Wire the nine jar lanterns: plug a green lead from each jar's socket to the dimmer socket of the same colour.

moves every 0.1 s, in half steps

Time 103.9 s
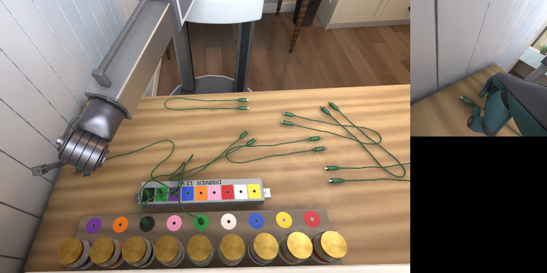C556 R409638323474596488458500591007t518529604i518566605m506536586r492531578l482532570e446587328

R476524501500494500500
R480526499500496500500
R484526500
R490524499
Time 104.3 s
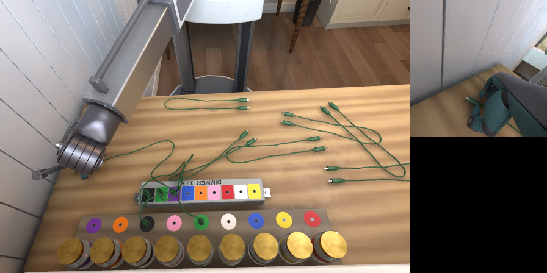C556 R406643323474596487456500590007t518529604i518566605m506536586r492531578l482532570e443592329

R494520501
R497516500
R498512499
hold
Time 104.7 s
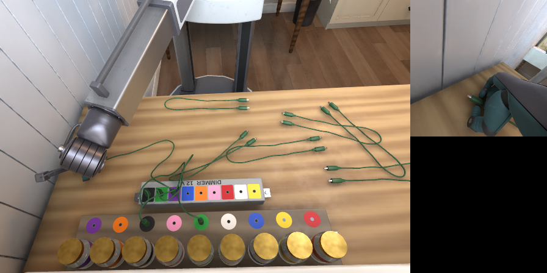C556 R405646323474596487456500590007t518529604i518566605m506536586r492531578l482532570e442595329

hold
Rt500501500i500498500
Rt500504500i501495500
hold
Rt500504500i501495500
Ri500495499
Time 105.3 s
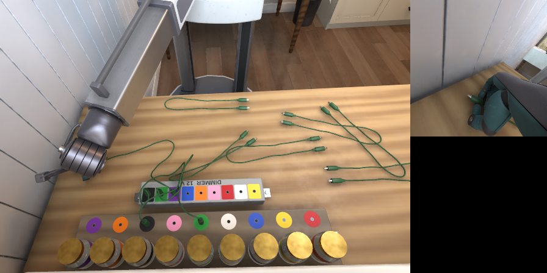C556 R405646323474596487456500590002t518532604i519561605m506536586r492531578l482532570e442595329

Ri500495499
Rt499503500i500495499
Rt500501499i501497498
Rt501508496i502492495m500499497r500499496l501499497
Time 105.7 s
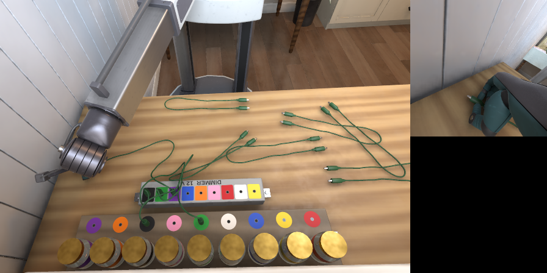C556 R405646323474596487456500590000t518533604i519558604m506536587r492531578l482532570e442595329

Rt501513492i503488491m500498496l501499496
Rt501514492i502487491m500498496r500499496l502499496
Rt501512493i502489492m500498496r500499496l502500496
Rt500510494i502490494m500498496r500499496l502500496
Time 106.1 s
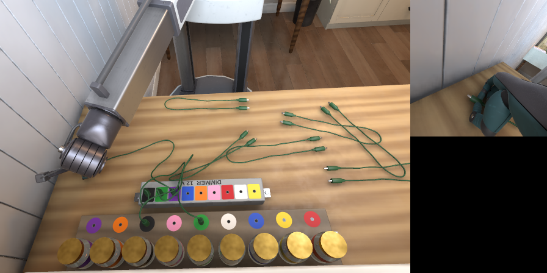C556 R405646323474596487456500590000t519536604i520557603m506534582r492530574l483531566e442595329

Rt501511493i502489493m500499496r500499496l501499496
Rt501512491i502487491m500499496r500499496l500499496
Rm500499496r500499496l500499496
Rm500499496r500499496
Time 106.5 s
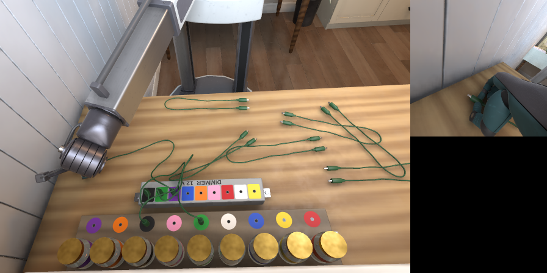C556 R405646323474596487456500590000t519536604i519557603m507532577r492529569l483530560e442595329

Rt500512492m500499496r500499496l501500498
Rm500499496r500499496l500501498
hold
Rm500500497r500500497
R500500500500498500500
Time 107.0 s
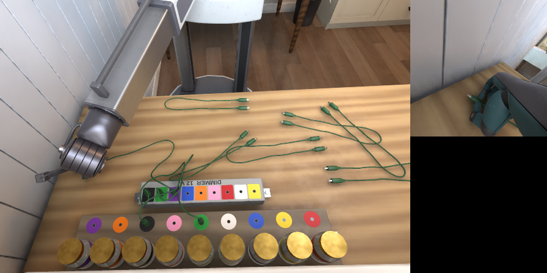C556 R405646323474596487456500590000t519536604i519557603m507531572r492528565l483531557e442595329

R504482493501494498500
R506464487501488496500m500501498r500501498
R507464482502476494500t500508494i501491495l501500500
R507476485504468493500t500503496i501495497r499501498
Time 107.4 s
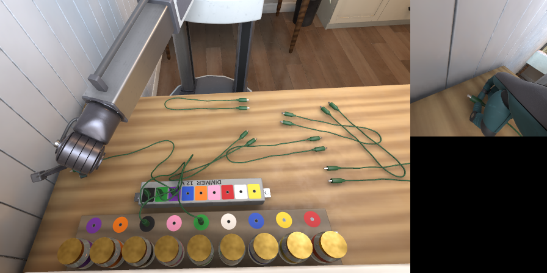C556 R406641321478596486448501585000t518536604i519557603m507532570r492529564l483531557e444590329

R506484487506462492500
R505488488508462491500
R505490488509462492500
R503490490508462494500
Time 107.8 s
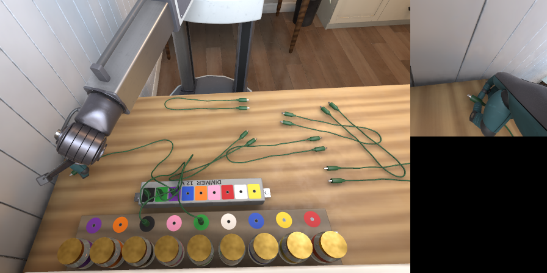C556 R408638318488598487427500568000t519537603i519559604m507532569r492529564l483531556e445586332

R505490488508462494500
R506492490508464494500
R505492488508464494500
R505492488509462495500
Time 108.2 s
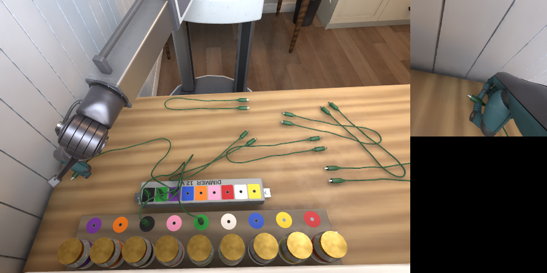C556 R409636316496599491411501546000t519537603i519559604m507532569r492529564l483531556e446584335

R505492488510462498500
R506492487510462498500
R506494487510464498500
R506494487510462498500
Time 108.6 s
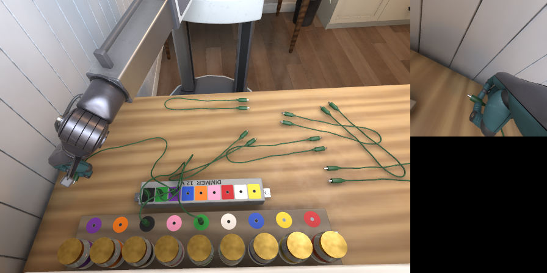C556 R411635314500600498402500520000t519537603i519559604m507532569r492529564l483531556e447582336

R506494487510462498500
R505492488511462499500
R505492488510464501500
R506494487510462501500
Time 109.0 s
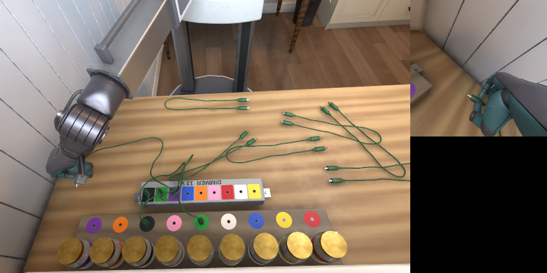C556 R412633312500600506400500492000t519537603i519559604m507532569r492529564l483531556e448581338

R504494485512462502500
R504494485510462503500
R506494487510464503500
R506494487510464503500
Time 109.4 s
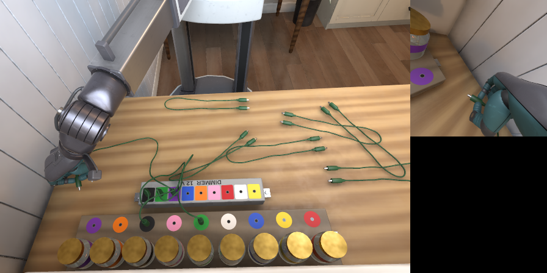C556 R413632309495599513406500466000t519537603i519559604m507532569r492529564l483531556e449580338

R507494485509462505500
R507494485509462505500
R506494487508464506500t499503497i501492495l500500501
R504494485508464506500t499502497i501493496
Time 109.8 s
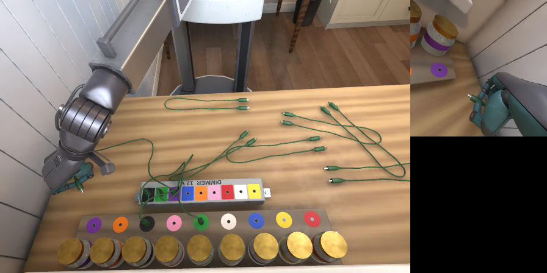C556 R414630306487597518419500442000t519537603i519559604m507532569r492529564l483531556e449579339

R506496487508462506500
R506496487506464508500
R504498493503478505500
R501500496502492501500
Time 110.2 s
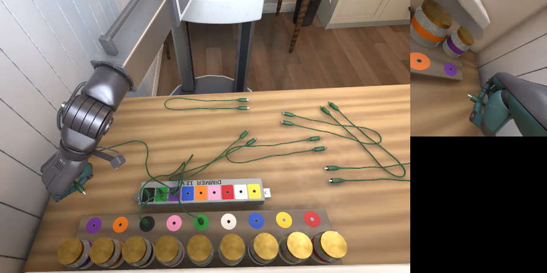C556 R415629304478596519435500424000t519536603i519558604m507532569r492529564l483531556e450579341

R498500499
hold
R500500500500498500500
R502498494502484504500
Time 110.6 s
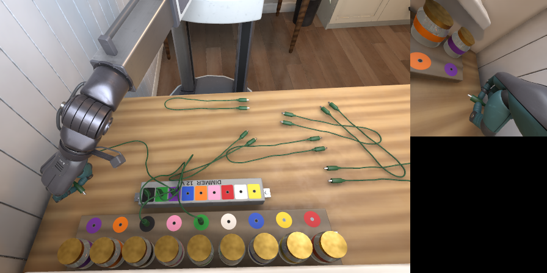C556 R415629303478596519435500424000t519536603i519558604m507532569r492529564l483531556e450578341

R505496488505470507500
R506494487505464509500
R506496487505464509500t499503497i502492495
R507496485505462509500t499505496i502491494
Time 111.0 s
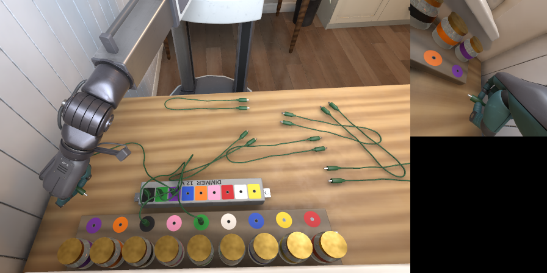C556 R416628301468593516455500411000t519536603i519558604m507532569r492529564l483531556e450578343

R507496485504462511500t499503497i501492495
R506494487502462510500t499505496i501491495
R506496487502462510500t500507495i502490494
R507496485501462511500t500508495i503488493
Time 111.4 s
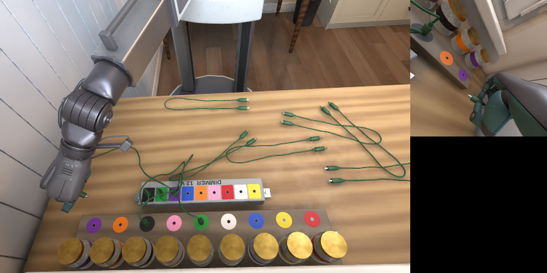C556 R417627298457590508482500402000t518536603i520558604m507532569r492529564l483531556e449579345

R507496485499464510500t500510493i502487491
R507494485499464510500t500512492i501486491
R506496487498462512500
R506496487498462512500
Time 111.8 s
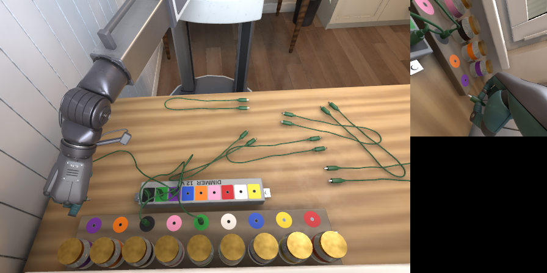C556 R418626294449586495508499400000t518536604i519557603m507532569r492529564l483531556e447579347

R506496487497462510500t501512491
R507496485497462510500
R506496487497462510500
R504496485495462512500
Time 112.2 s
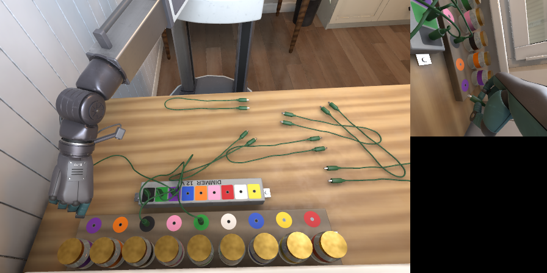C556 R420625291446582479535499406000t518537604i519557603m507532569r492529564l483531556e444580349

R504496485494462510500
R507496485495462509500
R509498486495462509500
R507498485492462509500
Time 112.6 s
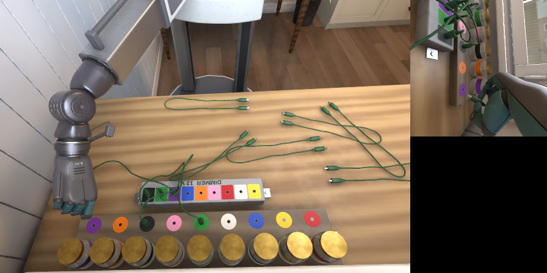C556 R421624287448576462559500419000t518537604i519557603m507532569r492529564l483531556e439581349

R506498487491462508500
R506498487491462508500
R507498485492462506500
R507498482492462506500
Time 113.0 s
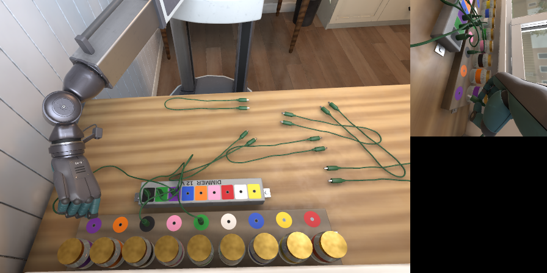C556 R423623284457571444579499438000t518537604i519557603m507532569r492529564l483531556e433583349

R507500482491464505500
R508502484492472504500
R506504487495480503500
R504504493496488502500t500508494i502491495l501500500
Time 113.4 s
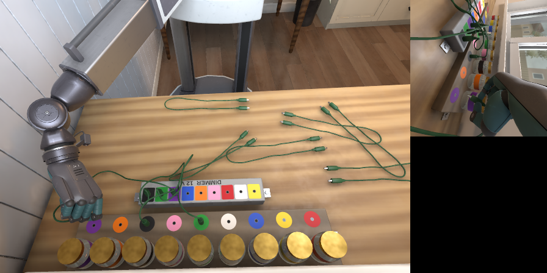C556 R425623280467566432590499456000t518537604i519557603m507532569r492529564l483531556e427585345

R501504496t499503496i501495498
hold
Ri500494497
hold
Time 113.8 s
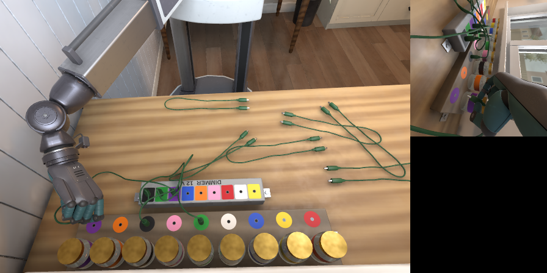C556 R426624279469565431591499458000t518537603i519559605m507532569r492529564l483531556e427586345

hold
R498512499489498507500t500504496i501492495l501500501
R498522496477498512500t500505495i501491494
R497528497474500512500
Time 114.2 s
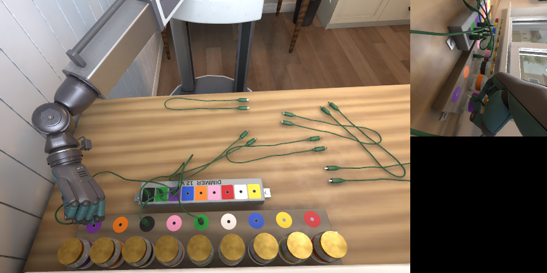C556 R425626279467558426591500459000t518537603i519558604m507532569r492529564l483531556e428590347

R497526497477500512500
R498524499482500509500
R498518499491500505500
R500514500
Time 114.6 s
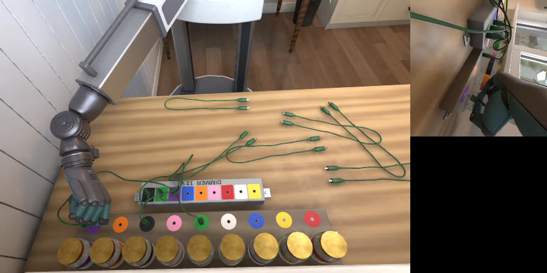C556 R425630278464546419591500459000t518537603i519558604m507532569r492529564l483531556e429598350

R500510500
R502508504
R502506507
R504506511
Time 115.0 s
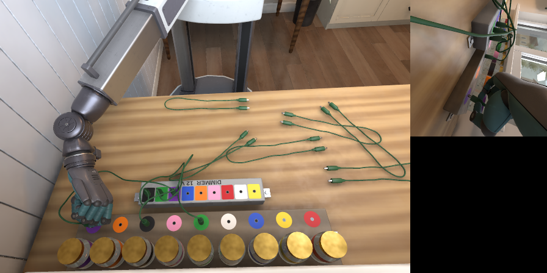C556 R425632279463546419591500459000t518537603i519558604m507532569r492529564l483531556e429600351

R504506511t500507495i502490494
R502508507500500500500t501509493i503488492
R500508500t501511492i503486491
Rt502513490i504484489
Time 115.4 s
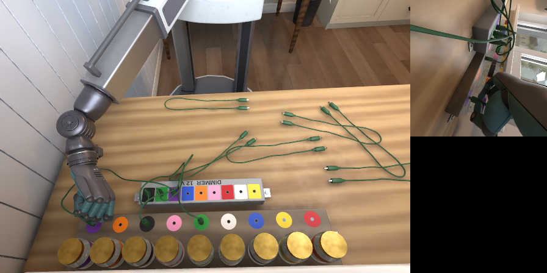C556 R426632281463546419591500459000t517537603i519558603m507532569r492529564l483531556e430600352

Rt502515489i504483488
Rt502516488
hold
hold
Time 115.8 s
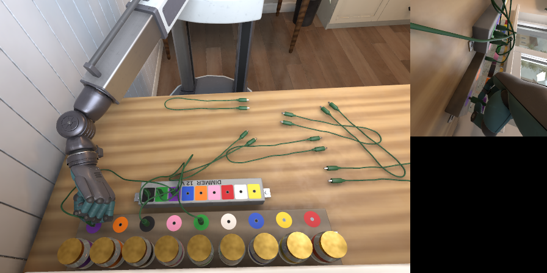C556 R426632280463546419591500459000t517537604i519557603m507532569r492529564l483531556e430600352

R500510500t503519485i504481486m500500501r500500499
R500516503t505523480i506478481
R498520499t505523479i506477480
R497522495t506526476i507475477
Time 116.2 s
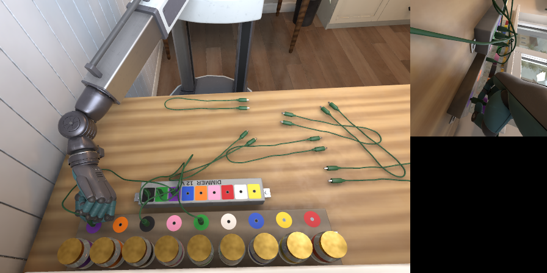C556 R426633281463546419591500459000t516537604i519557603m507532570r492529564l483531556e430601352

R497524495
R498524496t506526477i507474476
hold
hold
